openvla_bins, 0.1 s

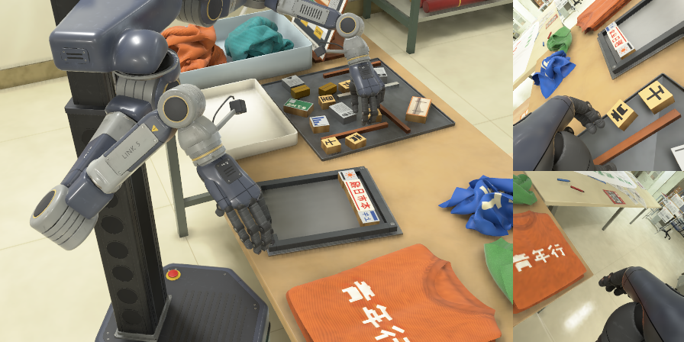R -23 95 1207, 4 80 60, 72 39 -57, 96, tips 15 -12 123, 21 106 124, 4 106 125, -13 107 122, -28 104 102. L 282 -152 1858, 4 80 60, -35 -55 76, 49, tips 15 -15 124, 24 -78 125, 6 -79 126, -10 -40 66, -21 -39 59. Base. Camera 1063, -4 -80 -60

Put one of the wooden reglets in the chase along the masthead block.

128 128 128 128 128 128 255 128 128 128 128 128 128 128 128 128 128 128 128 128 128 128 128 130 130 128 128 128 123 128 125 128 128 130 128 128 131 128 128 128 128 128 128 128 128 128 128
